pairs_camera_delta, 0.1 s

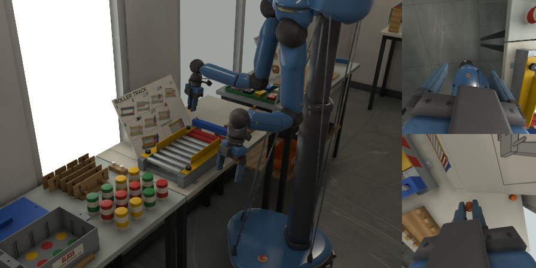R -48 -137 2364, -13 91 38, -67 -37 65, 18. L 106 148 1721, -15 92 36, -63 -37 68, 94. Base. Camera 1081, 2 -88 -47

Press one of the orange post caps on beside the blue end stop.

R: position x=+13 y=+2 z=-55 rotation rx=-0.7 ry=+10.6 rz=+5.0 grip=-17 | L: position x=+0 y=+0 z=+0 | base forward=+0 left=+0 turn_left=+0.0
